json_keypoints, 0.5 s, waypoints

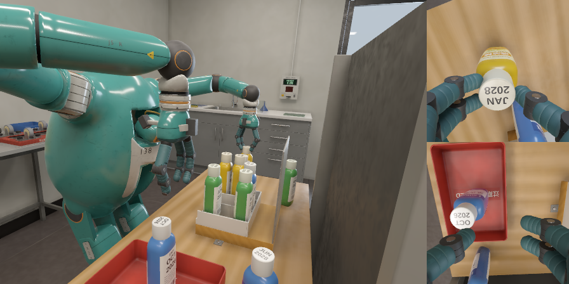R 390 -291 244, 0 0 -100, 1 100 0, 46, tips 0 -32 145, 12 31 147, -12 31 146. L 418 324 177, 0 0 -100, 92 -39 0, 29, tips 0 24 146, 12 -23 147, -12 -22 147. Base. Camera 610 -700 441, -31 92 -23, 94 33 5
{"right": {"points": [389.6, -291.5, 364.0, 389.3, -324.1, 243.9, 390.1, -258.2, 244.1], "thumb": [0.0, -32.0, 145.5], "index": [11.5, 30.8, 146.6], "middle": [-11.5, 31.1, 146.5]}, "left": {"points": [418.2, 324.5, 296.6, 441.2, 314.6, 176.7, 395.8, 333.6, 176.5], "thumb": [0.0, 24.1, 146.2], "index": [11.5, -22.8, 147.4], "middle": [-11.5, -21.6, 147.2]}, "base": [0.0, 0.0, 0.000]}

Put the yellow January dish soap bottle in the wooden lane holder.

{"right": {"points": [389.9, -293.0, 364.2, 389.0, -324.7, 243.8, 389.9, -258.6, 244.6], "thumb": [0.0, -32.1, 145.4], "index": [11.5, 30.5, 146.6]}, "left": {"points": [420.3, 323.5, 311.9, 435.9, 317.2, 192.0, 405.2, 328.8, 191.9], "thumb": [0.0, 13.2, 143.1], "index": [11.5, -13.8, 144.4], "middle": [-11.5, -14.4, 145.0]}, "base": [0.2, 0.2, 0.000]}
